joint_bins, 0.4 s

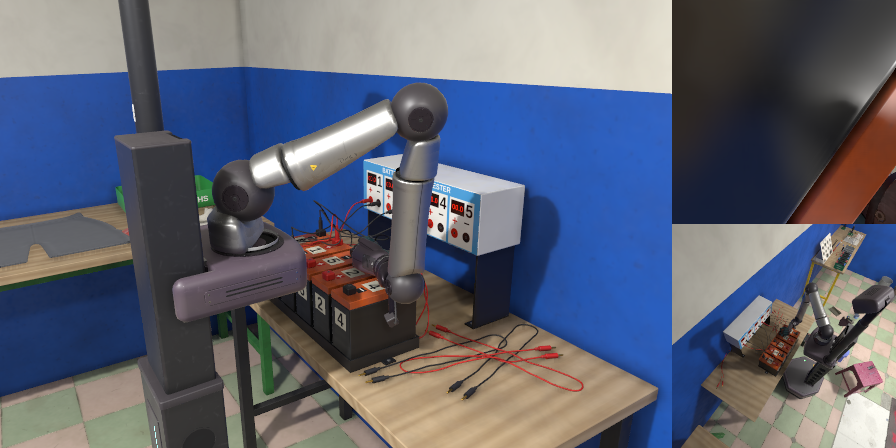R joints 39 66 9 117 -111 -81 -85, 415 66 1020, 78 63 -6, -62 78 6, 0, tips 13 37 105, 19 56 108, 6 45 63, -10 43 56, -22 42 50. Torso joints 828. Base. Camera -309 -933 1502, 49 81 -32, 85 -53 -2

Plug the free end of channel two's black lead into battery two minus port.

128 124 128 131 128 127 130 0 122 109 140 124 147 142 128 128 128 128 128 128 128 128 128 128 128 128 128
